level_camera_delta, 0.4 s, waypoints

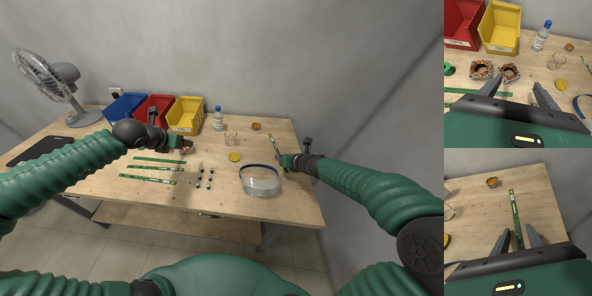R 290 543 467, -5 67 74, 100 0 6, 40. L -171 417 439, 17 73 66, 97 0 -25, 80. Base. Head 6 46. Camera 740, 0 72 70, 100 0 0

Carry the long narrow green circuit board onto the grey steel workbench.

R487466493501495500537 L500500500 B500500500
